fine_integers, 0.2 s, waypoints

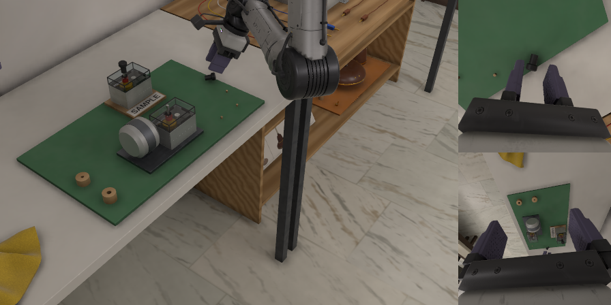R 609 1 370, 0 0 -100, 0 -100 0, 94. L 22 6 58, 35 -31 -88, -66 -75 1, 32. Camera 950 783 833, -58 -46 -67, -61 79 -1
60905,90,36961,-31414,2,-3,9400,2184,631,5774,27025,-10201,6666,3158

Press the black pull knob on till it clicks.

60912,80,36969,-31418,-5,-6,9400,2599,530,5274,26594,-10978,6556,3158
